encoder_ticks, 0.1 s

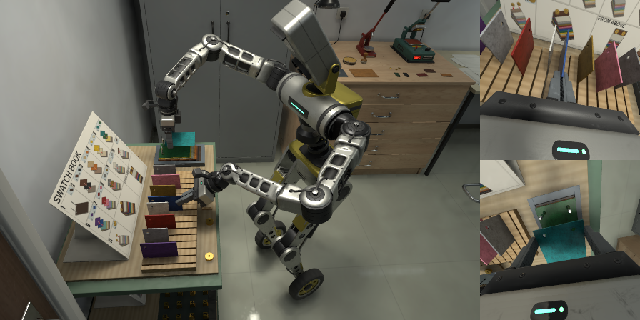R joints 115 40 -124 84 -69 76 -121, 511 -251 118, 0 0 -100, -40 -92 0, 89. L joints 80 33 -96 100 29 -48 70, 586 45 79, 75 -32 -57, -39 -92 0, 3. Torso joints 395. Base. Camera 801 786 915, -39 -65 -65, -88 47 5
3354,2499,641,2998,1268,2914,671,89,2959,2423,955,3183,2373,1501,2839,3,395,0,0,2048

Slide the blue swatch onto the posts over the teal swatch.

3336,2483,648,2944,1273,2922,637,75,2959,2423,954,3183,2373,1501,2839,0,395,0,0,2048
